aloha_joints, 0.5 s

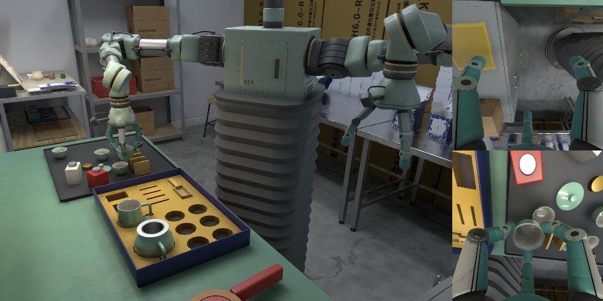R joints 100 78 -115 127 -125 91 -16, 345 -384 1013, 0 -1 -100, -78 -63 1, 47, tips 0 -30 146, 28 16 146, -28 16 146. L joints 125 75 -111 117 -118 120 -90, 376 403 1181, 0 0 -100, 0 -100 0, 142, tips 0 82 147, 71 -41 147, -71 -41 147. Torso joints 491. Base. Camera 1157 428 1456, -82 -43 -38, -47 88 0
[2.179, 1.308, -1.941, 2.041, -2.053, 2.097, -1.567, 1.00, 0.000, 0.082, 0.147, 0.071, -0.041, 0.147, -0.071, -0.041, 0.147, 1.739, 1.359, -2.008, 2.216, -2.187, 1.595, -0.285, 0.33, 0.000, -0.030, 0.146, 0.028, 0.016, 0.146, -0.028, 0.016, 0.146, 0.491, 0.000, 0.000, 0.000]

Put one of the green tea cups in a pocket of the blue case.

[2.181, 1.310, -1.941, 2.043, -2.053, 2.098, -1.567, 1.00, 0.000, 0.082, 0.147, 0.071, -0.041, 0.147, -0.071, -0.041, 0.147, 1.597, 0.949, -1.860, 2.199, -2.200, 1.600, 0.360, 0.23, 0.000, -0.020, 0.143, 0.014, 0.008, 0.142, -0.015, 0.009, 0.141, 0.491, 0.000, 0.000, 0.000]
